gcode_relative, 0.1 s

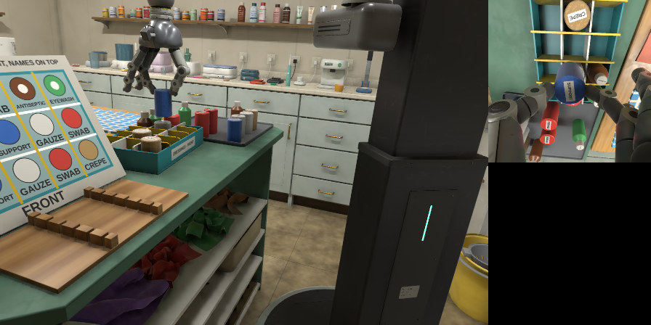R 306 542 984, 0 0 -100, 44 90 0, 41, tips 0 -33 175, 30 95 176, 0 31 178, -30 95 177. Base. Camera -705 506 1109, 93 -19 -33, -19 -98 5

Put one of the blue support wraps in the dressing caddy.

G91 G1 X-10.2 Y8.1 Z-2.7 A0.0 B0.0 C0.0 S26.9
